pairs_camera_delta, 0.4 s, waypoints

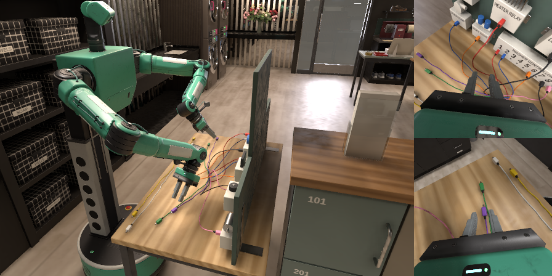R -127 259 1200, -39 91 -11, -79 -27 55, 28. L 31 -19 1459, 65 61 45, 21 43 -88, 28. Base. Camera 1649, -1 -89 -45

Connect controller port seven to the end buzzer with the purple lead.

R: position x=+0 y=+0 z=+0 | L: position x=+17 y=-23 z=+138 rotation rx=-0.1 ry=-23.1 rz=-11.1
